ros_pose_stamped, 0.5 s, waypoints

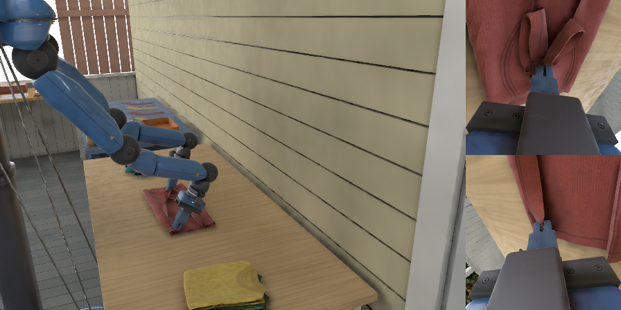R 444 -141 25, -56 0 -83, 83 1 -56, 4. L 494 177 37, -45 -1 -89, -89 -1 45, 2. Base. Camera 158 -1468 753, 34 88 -33, 93 -37 -3
right_pose: {position: {x: 0.4440, y: -0.1410, z: 0.0249}, orientation: {x: -0.672, y: -0.679, z: 0.208, w: 0.210}}
right_gripper: {position: 0.0037}
left_pose: {position: {x: 0.4938, y: 0.1773, z: 0.0370}, orientation: {x: 0.692, y: -0.684, z: -0.160, w: 0.165}}
left_gripper: {position: 0.0024}
base: {forward: 0.0000, left: 0.0000, turn_left: 0.000}

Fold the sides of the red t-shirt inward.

right_pose: {position: {x: 0.4456, y: -0.1411, z: 0.0245}, orientation: {x: -0.670, y: -0.678, z: 0.212, w: 0.215}}
right_gripper: {position: 0.0022}
left_pose: {position: {x: 0.4984, y: 0.1775, z: 0.0345}, orientation: {x: 0.692, y: -0.683, z: -0.166, w: 0.168}}
left_gripper: {position: 0.0001}
base: {forward: 0.0000, left: 0.0001, turn_left: 0.000}
